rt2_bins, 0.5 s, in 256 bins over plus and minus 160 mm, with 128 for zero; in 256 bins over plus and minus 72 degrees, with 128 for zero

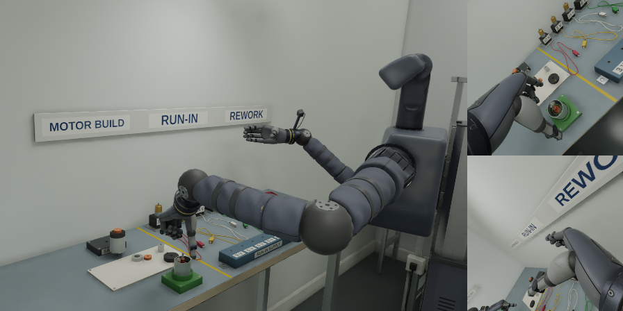R 596 -187 1144, 9 100 -1, 99 -9 9, 96, tips 15 -12 123, 21 106 124, 4 106 125, -13 107 122, -28 104 102. L 506 430 930, -3 -6 -100, -87 49 -1, 71, tips 15 11 123, 16 -105 124, 6 -44 79, -10 -40 66, -21 -39 59. Base. Camera -36 1206 1374, 46 -86 -21, -88 -48 6

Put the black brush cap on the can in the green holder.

0 128 128 128 128 128 128 0 128 128 128 128 128 128 128 128 128 128 128 128 128 128 128 141 125 132 125 130 132 127 128 113 129 128 139 129 128 129 127 128 128 128 128 128 128 128 128 128
